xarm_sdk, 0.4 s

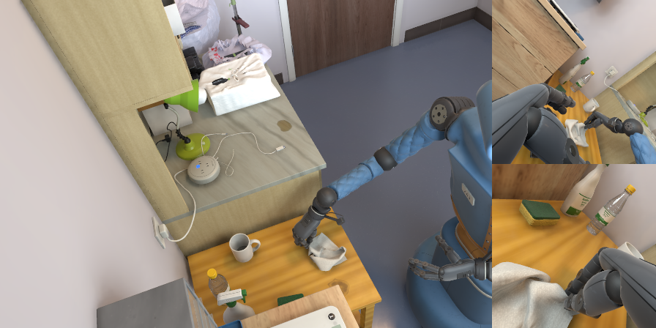R 665 -234 544, 5 1 -100, 97 23 5, 0, tips 16 40 124, 24 52 125, 6 52 125, -13 48 121. L 355 20 705, 32 -94 -13, -94 -33 12, 96, tips 17 13 122, 29 -106 124, 6 -107 125, -18 -107 121. Camera 857 520 1914, -5 -67 -74, -94 28 -19
right.set_servo_cartesian([664.6, -234.5, 543.8, 177.1, 0.1, 103.1])
right.set_gripper_position(0)
right.move_thumb(16.2, 40.0, 124.5)
right.move_index(23.9, 52.3, 125.5)
right.move_middle(5.6, 51.9, 124.6)
right.move_ring(-12.7, 47.9, 120.5)
left.set_servo_cartesian([354.8, 20.3, 705.0, 137.2, -79.8, -28.1])
left.set_gripper_position(850)
left.move_thumb(16.8, 12.6, 122.0)
left.move_index(29.1, -105.9, 123.5)
left.move_middle(5.6, -106.9, 124.6)
left.move_ring(-18.0, -107.0, 121.0)

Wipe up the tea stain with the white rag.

right.set_servo_cartesian([654.6, -233.7, 593.9, 172.5, 0.4, 101.2])
right.move_thumb(19.5, 64.8, 114.5)
right.move_index(23.0, 36.7, 119.5)
right.move_middle(5.6, 45.8, 121.4)
right.move_ring(-12.2, 47.9, 120.5)
left.set_servo_cartesian([354.8, 20.3, 704.9, 137.2, -79.7, -28.1])
